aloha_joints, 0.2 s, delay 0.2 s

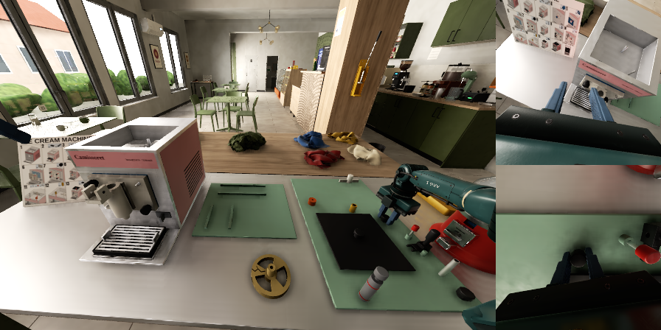R joints 75 65 -93 42 -82 74 66, 452 -637 23, 0 0 -100, -100 -1 0, 27. L joints 147 67 -119 100 -85 76 30, 510 380 412, 64 0 -77, 0 -100 0, 43. Torso joints 374. Base. Camera 118 -19 527, 85 -18 -50, -20 -98 0
[2.574, 1.178, -2.082, 1.740, -1.492, 1.331, 0.518, 0.39, 1.308, 1.135, -1.618, 0.736, -1.432, 1.292, 1.149, 0.25, 0.374, 0.000, 0.000, 0.000]

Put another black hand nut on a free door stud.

[2.575, 1.179, -2.082, 1.741, -1.492, 1.331, 0.517, 0.39, 1.348, 1.159, -1.615, 0.774, -1.455, 1.327, 1.168, 0.00, 0.374, 0.000, 0.000, 0.000]
